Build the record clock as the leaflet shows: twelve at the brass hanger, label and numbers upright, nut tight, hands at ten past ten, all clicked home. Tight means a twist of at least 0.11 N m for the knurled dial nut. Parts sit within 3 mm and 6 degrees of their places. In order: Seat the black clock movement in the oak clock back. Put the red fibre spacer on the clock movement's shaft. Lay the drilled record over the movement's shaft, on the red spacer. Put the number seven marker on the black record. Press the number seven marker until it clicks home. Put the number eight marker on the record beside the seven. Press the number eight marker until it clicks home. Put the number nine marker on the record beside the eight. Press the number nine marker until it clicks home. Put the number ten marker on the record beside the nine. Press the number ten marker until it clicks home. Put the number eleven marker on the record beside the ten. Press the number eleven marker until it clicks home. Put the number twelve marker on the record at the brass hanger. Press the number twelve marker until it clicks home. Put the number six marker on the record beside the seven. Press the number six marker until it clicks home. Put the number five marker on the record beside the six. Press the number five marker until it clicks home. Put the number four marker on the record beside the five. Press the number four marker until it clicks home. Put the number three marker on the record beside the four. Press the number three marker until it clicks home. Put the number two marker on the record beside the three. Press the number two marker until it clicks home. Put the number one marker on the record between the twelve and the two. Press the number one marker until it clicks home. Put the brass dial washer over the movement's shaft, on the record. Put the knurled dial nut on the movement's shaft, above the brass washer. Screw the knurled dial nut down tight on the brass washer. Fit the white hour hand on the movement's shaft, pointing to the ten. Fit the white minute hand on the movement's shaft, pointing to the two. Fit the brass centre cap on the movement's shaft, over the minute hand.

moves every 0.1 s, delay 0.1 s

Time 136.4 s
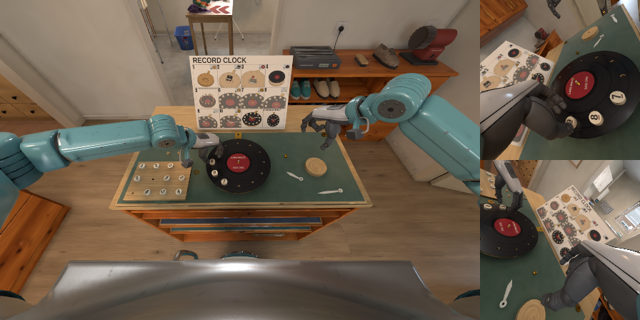C555 R558594338500600501449499586047t515505624i515589624m506543574e620565268 L475620339503600503426504433031t515476625i524431626m507430626e393558288 E500555

L504509505503500496500
L502510502
L500513501
Lt500498500
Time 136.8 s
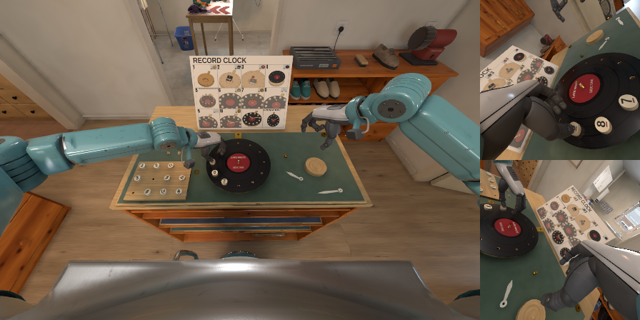C555 R558594338500600501449499586047t515505624i515589624m506543574e620566269 L477621342508599507427510433033t515478625i524431626m507430626e393560288 E500555

L499513500t500496500
hold
Lt500495500
L499511500t500498500i500497500m500497500
L499505500t500504500i500491500m500492500
L497497499t500506500m500492500
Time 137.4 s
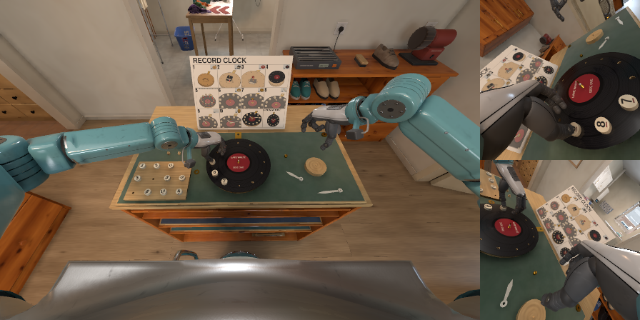C555 R558594338500600501449499586047t515505624i515589624m506543574e620566269 L477622342507600507427510433033t515478625i524430626m507430626e394560288 E500555

L489489494500494500500t501507500
L479484487499488500500t500505500
L468488479498483501500
L460494474497479502500
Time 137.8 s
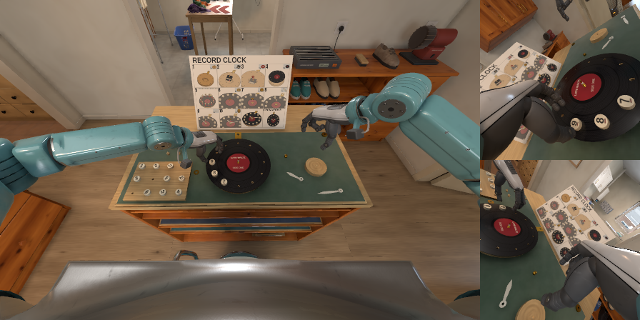C555 R558594338500600501449499586047t515505624i515589624m506543574e620565268 L472618339506600506432509427047t515484624i524422626m507422626e389559284 E500555

L457499473496477502500
L458503473496478502500e477494471
L462507476497480502500e482493475
L469510480497483502500e487497479
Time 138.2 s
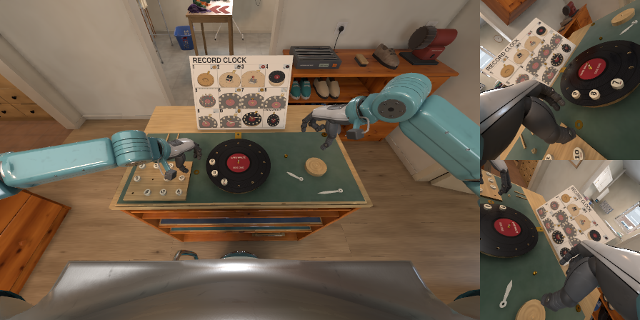C555 R558594338500600501449499586047t515505624i515589624m506543574e620565268 L455617328502600503458504409048t515485624i524422626m507422626e378557272 E500555

L481512488498490502500
L491512495499496501500
hold
L500503499
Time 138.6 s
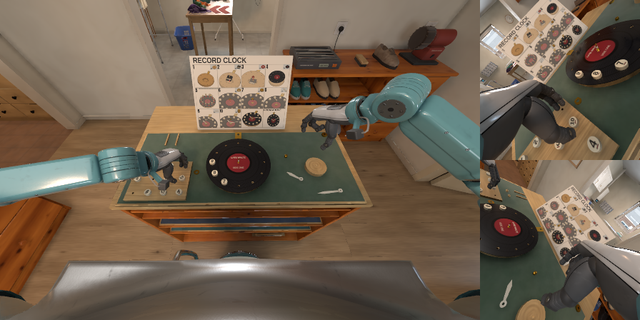C555 R558594338500600501449499586047t515505624i515589624m506543574e620565268 L446621322500600501474501403048t515485624i524422626m507422626e375557265 E500555

hold
L500500500
hold
hold
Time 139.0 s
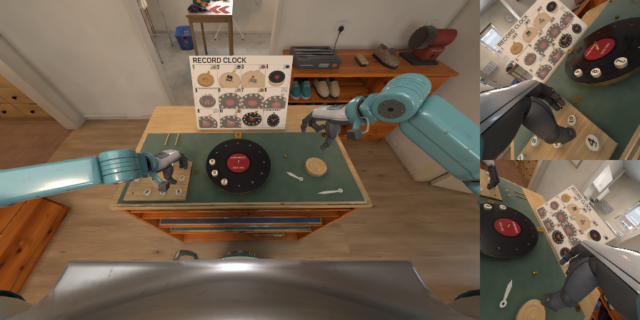C555 R558594338500600501449499586047t515505624i515589624m506543574e620565268 L446622322500600500474500403048t515485624i524422626m507422626e375557265 E500555

hold
L500508500t500494500i500506500m500506500
L501516501
L501519501t500494500i500507500m500506500
L501516500t500495500i500507500m500506500
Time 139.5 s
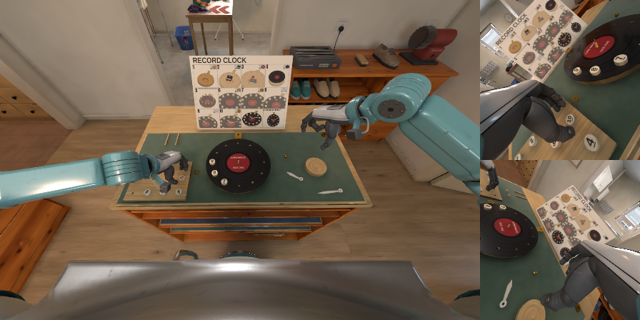C555 R558594338500600501449499586047t515505624i515589624m506543574e620565268 L446625322500600500474500403040t515481625i524426626m507426626e375559265 E500555

L500510500t500496500i500507500m500506500
L500503500t500496500i500507500m500506500
Lt500495500i500507500m500506500
Lt500495500i500507500m500506500
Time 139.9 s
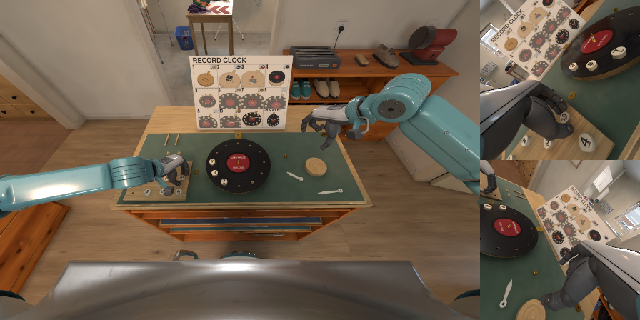C555 R558594338500600501449499586047t515505624i515589624m506543574e620566268 L446629322500600501474501403028t515477625i524434626m507433626e376561266 E500555

Lt500494499i500507499m500506499
Lt500494499i499508499m500506499
Lt500498500i499507500m500506500
Lt500498499i499502499m500501499
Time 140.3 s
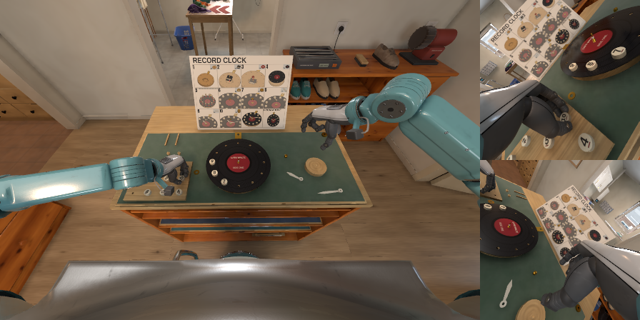C555 R558594338500600501449499586047t515505624i515589624m506543574e620565268 L446629322500600501474501403016t515472624i524442626m507440625e376561266 E500555

Lt501494498i499502498m499501498
hold
hold
hold
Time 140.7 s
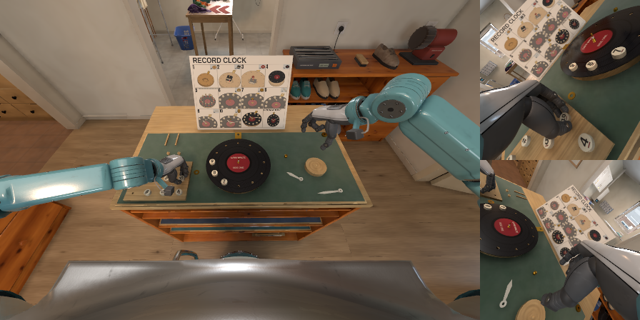C555 R558594338500600501449499586047t515505624i515589624m506543574e620566268 L446629322500600501474501403015t515471624i524442625m506440625e376561266 E500555

hold
hold
L500494500
L500488500t500496499
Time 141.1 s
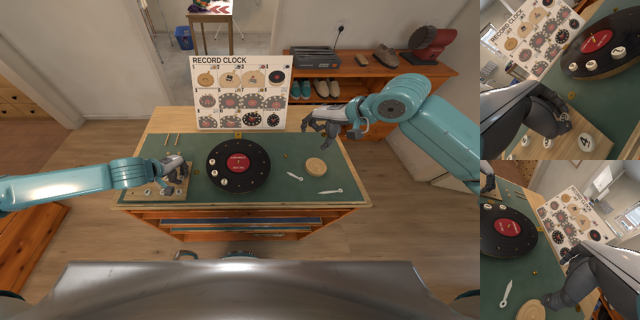C555 R558594338500600501449499586047t515505624i515589624m506543574e620565268 L446629322500600500474500403015t515471624i524442625m506440625e376561266 E500555

L500480501
L503475503500501500500
L515475514500508500500
L529479526500516500500
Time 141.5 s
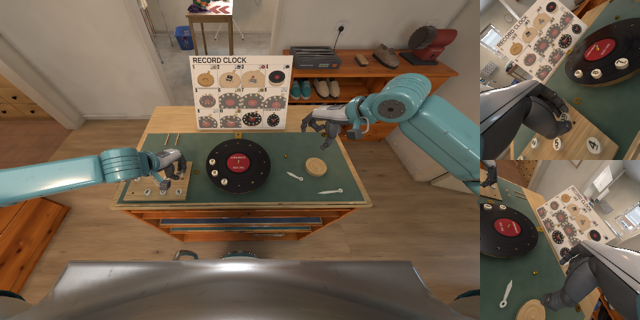C555 R558594338500600501449499586047t515505624i515589624m506543574e620566268 L447620323500600500473501404015t515471624i524442625m506440625e375558266 E500555

L538487534500521500500e523496537
L541495537500523500500
L541499538500523500500
L540501536500522500500
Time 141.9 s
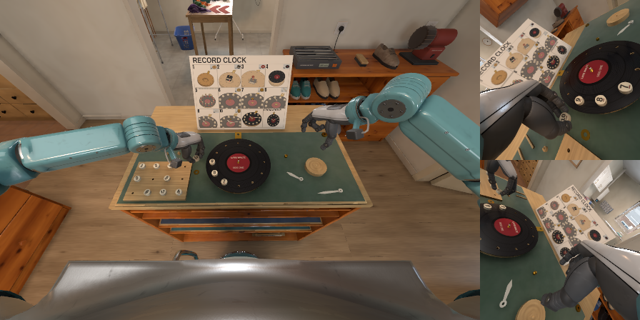C555 R558594338500600501449500586047t515505624i515589624m506543574e620565268 L463616337500600500445500417015t515471624i524442625m506440625e384556280 E500555

L534505531501519500500
L526510523501515500500
L514512513500508500500
L505510505500503500500
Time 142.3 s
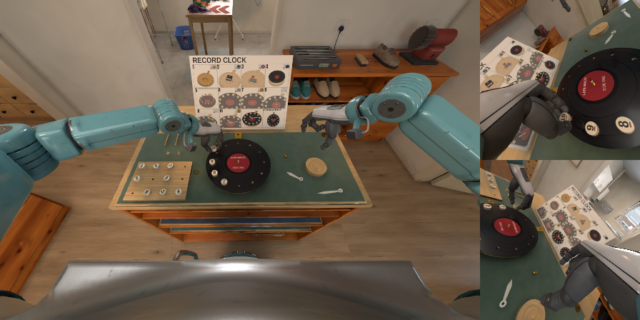C555 R558594338500600501449500586047t515505624i515589624m506543574e620565268 L476619349499600500425499433015t515471624i524442625m506440625e398557292 E500555

L500506501
L499502500501500499500
hold
L500500500
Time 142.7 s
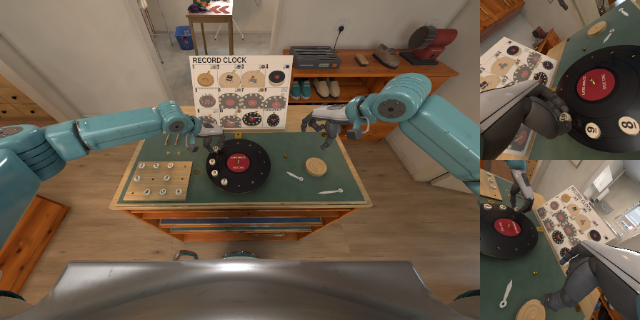C555 R558594338500600501449499586047t515505624i515589624m506543574e620565268 L476621350500600500425500434015t515471624i524442625m506440625e400558293 E500555

hold
Lt499496500i499504499m500502500
hold
hold
hold
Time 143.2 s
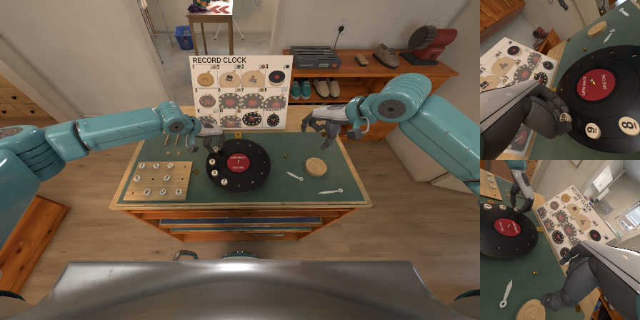C555 R558594338500600501449499586047t515505624i515589624m506543574e620565268 L476621350500600500425500434015t514472624i524442625m506440625e400558293 E500555

hold
L501502500500501500500
L502505500
L502507500500501499500
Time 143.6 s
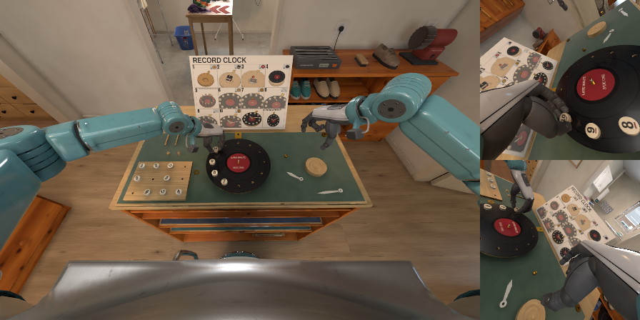C555 R558594338500600501449499586047t515505624i515589624m506543574e620565268 L477621350500600500424501435015t514472625i524443625m506440625e400558293 E500555

L501506500
L500506500t501495498i500502499
L500506500
L500504500
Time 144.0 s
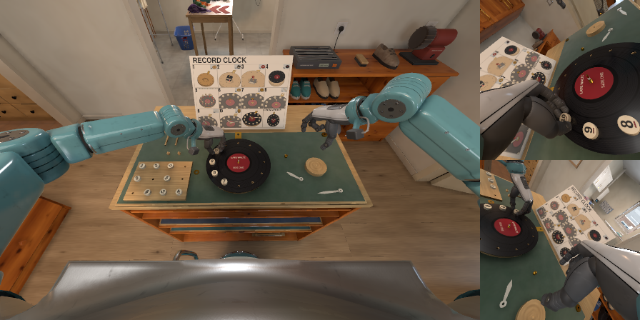C555 R558594338500600501449499586047t515505624i515589624m506543574e620565268 L477624350501600500424501435015t514471624i524442625m506440625e401560293 E500555

L500502500
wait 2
Lt501497500
Lt500499500i500501500m500501500
Lt500501500i500499500m500499500
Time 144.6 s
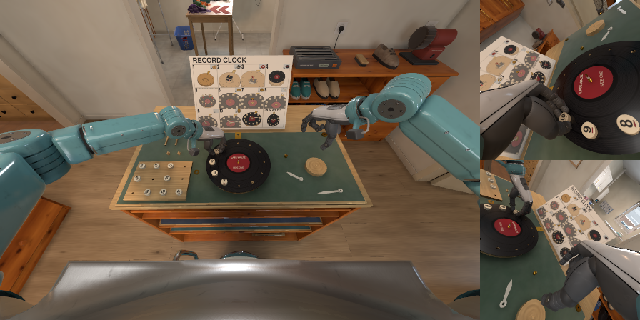C555 R558594338500600501449499586047t515505624i515589624m506543574e620565268 L477624350501600500424501435015t514471624i524442625m506440625e401560293 E500555

Lt500501500i500498500m500498500
Lt500502500i500498500m500498500
Lt500503500i500497500m500497500
Lt500506500i500493500m500493500
Lt501507500i500491500m500493500
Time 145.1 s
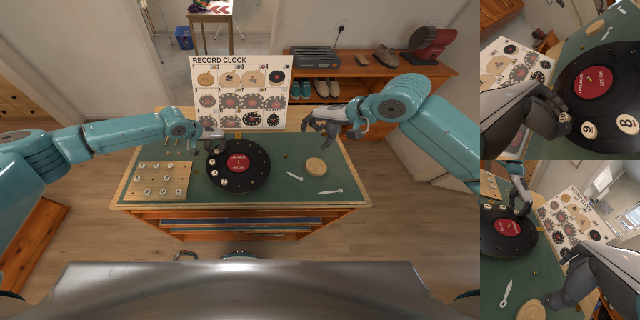C555 R558594338500600501449499586047t515505624i515589624m506543574e620565268 L477625350501600500424501435021t514474624i524439625m506437625e401560293 E500555

Lt501507500
hold
L500499500t501503501
L500493500t501498501
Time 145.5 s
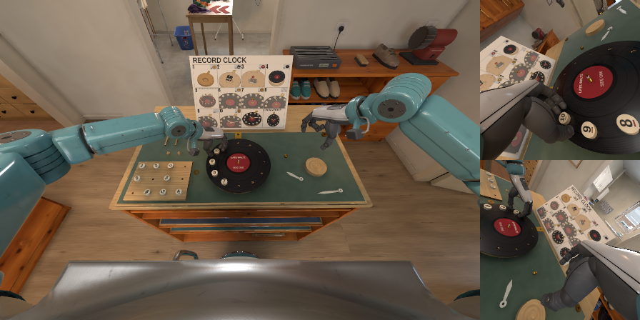C555 R558594338500600501449499586047t515505624i515589624m506543574e620565268 L477625350501600500424501435035t515481624i524431625m506431625e401560293 E500555

L501488501t501493500i499502500m500502500
L504488506503500497500t500492499m500502499e500494502
L508493511505500495500t499497500i500499500m500499500
L507501511505500495500
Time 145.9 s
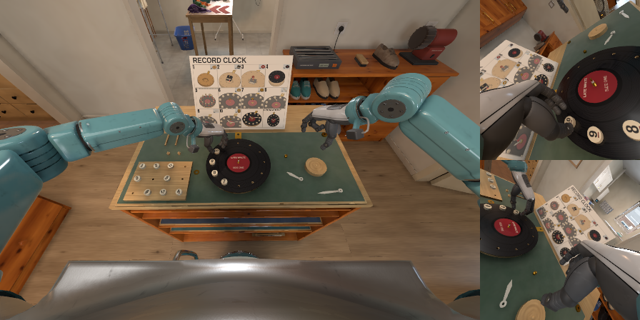C555 R558594338500600501449499586047t515505624i515589624m506543574e620566268 L478621351504600503424505435027t516475624i523432625m506433625e400559293 E500555

L505508506503500497500
L502511503
L500513500t500499500
L500513500500500500500
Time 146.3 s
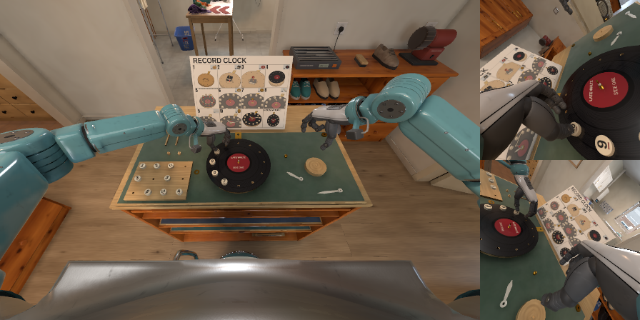C555 R558594338500600501449499586047t515505624i515589624m506543574e620566269 L480622355507599507424510436032t515478625i524430625m506431625e402560294 E500555

Lt500497500
Lt501496500
L499513500500500499500
Lt501495500
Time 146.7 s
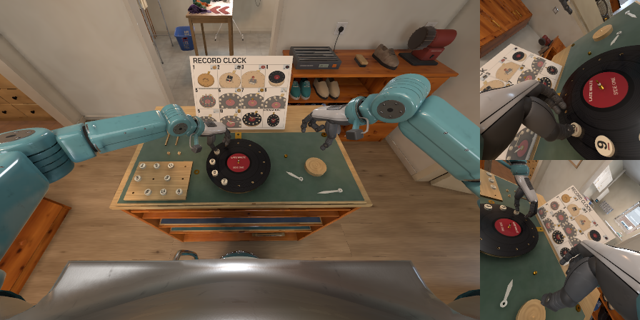C555 R558594338500600501449499586047t515505624i515589624m506543574e620566269 L480622355507600507424510436033t515478625i524430625m506431625e402560294 E500555

Lt501494500
L499511499t501498500i500497500m500496500
L499505499t501504500i500491500m500491500
L497496499t501506500i500492500
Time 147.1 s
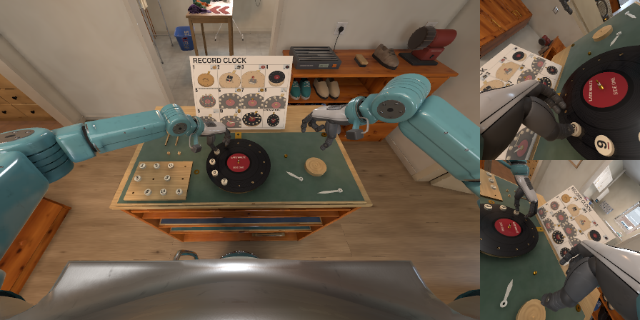C555 R558594338500600501449499586047t515505624i515589624m506543574e620566269 L480622354507600506424510436034t515478624i524428625m506428625e402560294 E500555

L486489495500496500500t501508500
L473483490500491500500
L460488484499488501500t499502500
L453495481497486501500
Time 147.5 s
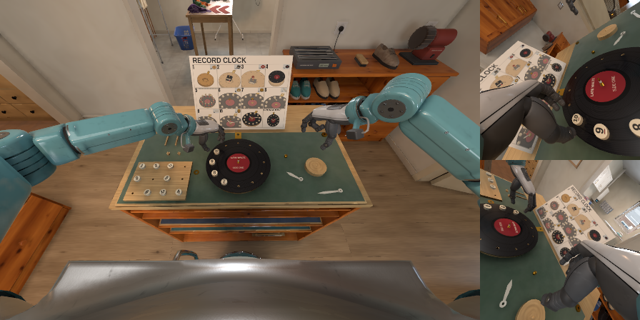C555 R558594338500600501449499586047t515505624i515589624m506543574e620565268 L472617351506600507430509430048t516485624i524422625m506422625e396559290 E500555

L450499481497485502500
L449501481497485502500e469490469
L449501481497485502500
L450502481497486502500
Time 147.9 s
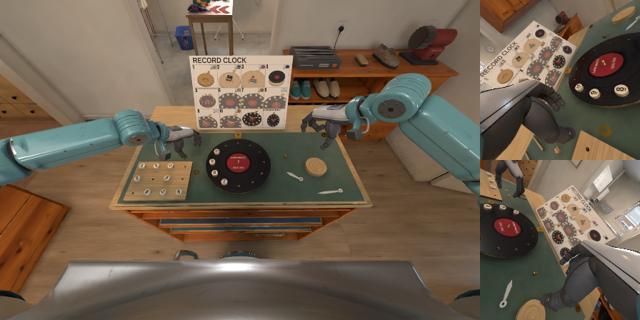C555 R558594338500600501449499586047t515505624i515589624m506543574e620566268 L451616343503600504446505416048t515485625i524422625m506422625e382556278 E500555

L456506482497487502500
L463510485498489502500
L476512491498493501500
L489512496
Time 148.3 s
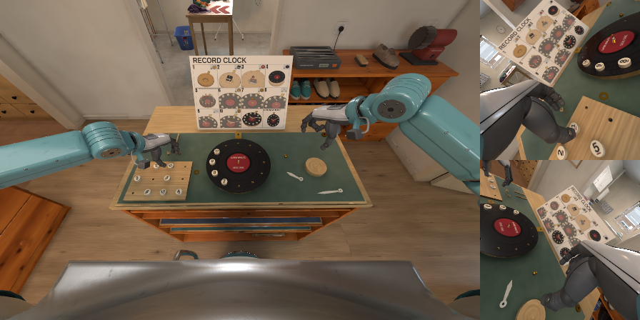C555 R558594338500600501449499586047t515505624i515589624m506543574e620565268 L433619336500600501462501407048t515485625i524422625m506422625e373553265 E500555

L497508499
hold
hold
L500500500
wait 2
L500509500t500494500i500505500m500505500
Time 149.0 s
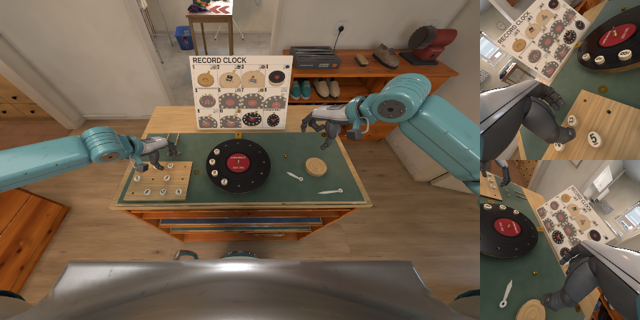C555 R558594338500600501449499586047t515505624i515589624m506543574e620565268 L432622335500600500463500407048t515485625i524422625m506422625e373553263 E500555

L500517501
L500519501t500495500i500505500m500505500
L500515500t500495500i500505500m500505500
L501509500t500496500i500505500m500505500
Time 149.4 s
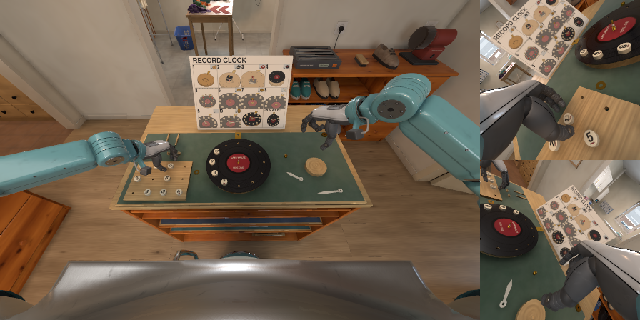C555 R558594338500600501449499586047t515505624i515589624m506543574e620566268 L432627335500600500463500407038t515480625i524427625m506427625e374555264 E500555

Lt500496500i500505500m500505500
L500501500t500495500i500505500m500505500
Lt500494500i500505500m500505500
Lt500494500i500505500m500505500
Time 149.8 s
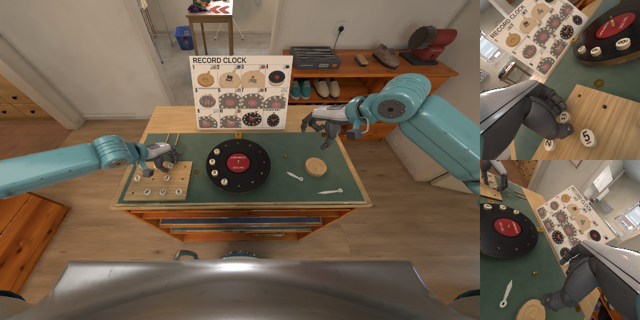C555 R558594338500600501449499586047t515505624i515589624m506543574e620566268 L432629335500600500463500407029t515477625i524433625m506433625e374556265 E500555

Lt500493499i500505500m500505500
Lt500493499i500505500m500505500
Lt500493500i500505500m500505500
Lt500499500i500506500m500501500
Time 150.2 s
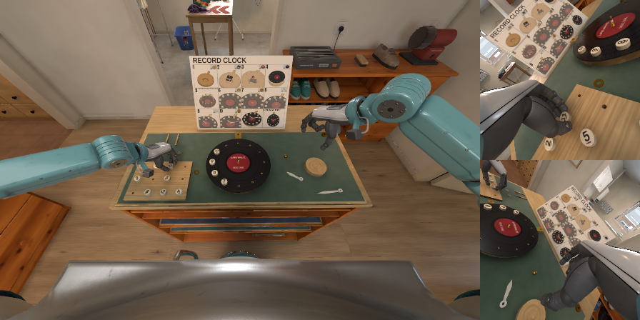C555 R558594338500600501449499586047t515505624i515589624m506543574e620566268 L432629335500600500463500407017t515471625i524439626m506439626e374556264 E500555

Lt501496499i499502499m500501499
Lt501494498m500503498
hold
L500500500t501492498i500504499m500504499
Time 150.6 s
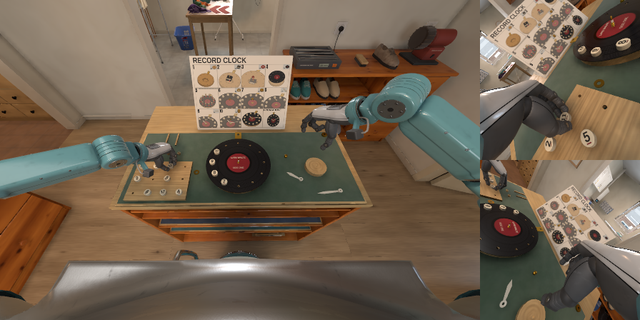C555 R558594338500600501449499586047t515505624i515589624m506543574e620566268 L432629335500600500463500407016t515471625i524441625m506440625e374556264 E500555

L500495500
L500489500
L500482500
L502478501
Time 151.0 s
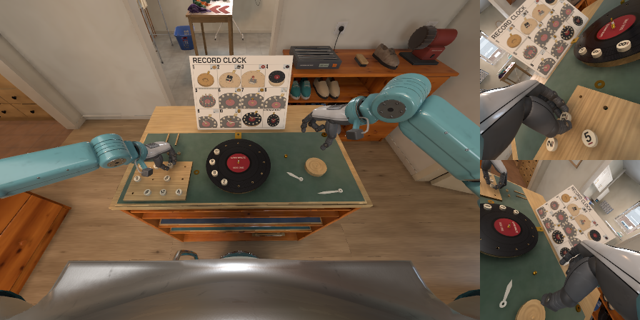C555 R558594338500600501449500586047t515505624i515589624m506543574e620566268 L432627335500600500463500407014t515470625i525441626m506440626e374556264 E500555

L514477506500503500500e503492510
L529478513500507500500
L540485518500510500500
L546492520500512500500
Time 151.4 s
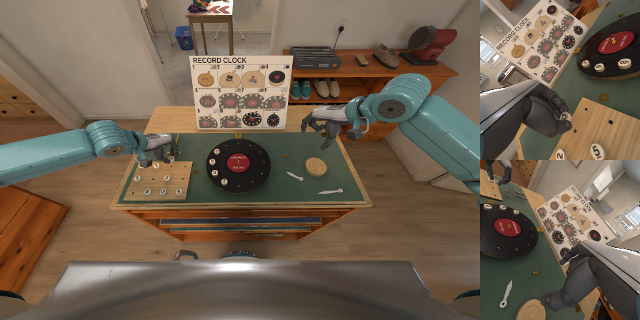C555 R558594338500600501449499586047t515505624i515589624m506543574e620566268 L438618338500600500459500409014t515470625i525441626m506440626e375553268 E500555

L548497521500513500500
L548499522500513500500
L548500521500512500500e535503534
L548500521501512500500e537501532
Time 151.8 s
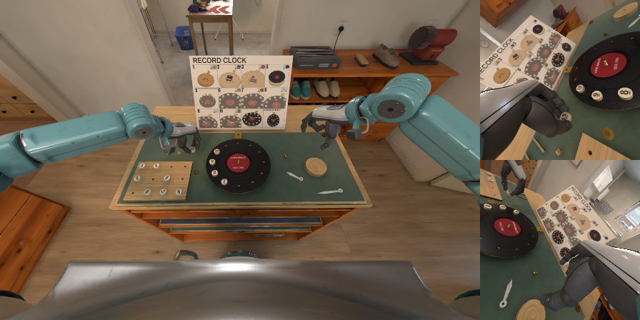C555 R558594338500600501449500586047t515505624i515589624m506543574e620565268 L458616347500600499443500418014t515470625i525441626m506440626e387556283 E500555

L548500521501512500500
L546503520501512500500
L538507517501510499500
L527510512500507499500
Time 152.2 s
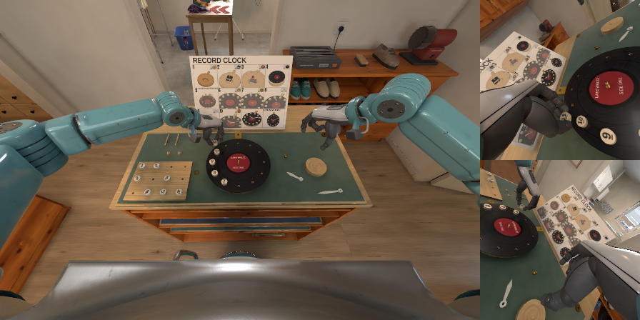C555 R558594338500600501449500586047t515505624i515589624m506543574e620566268 L478616356499600500429499429014t515470625i525441626m506440626e404557296 E500555

L514510506500503500500
L505508502501501500500
L501505501
hold
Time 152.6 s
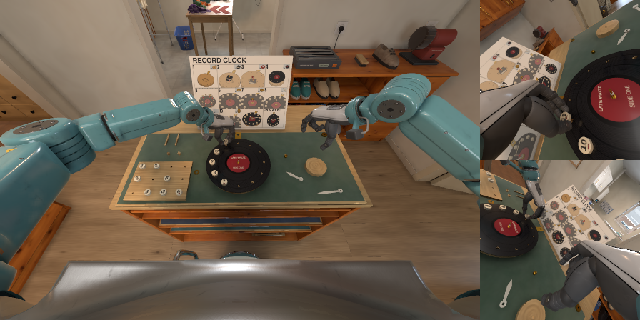C555 R558594338500600501449500586047t515505624i515589624m506543574e620566268 L485620359500600500425500434014t515470625i525441626m506440626e412559299 E500555

L500501500
hold
hold
hold
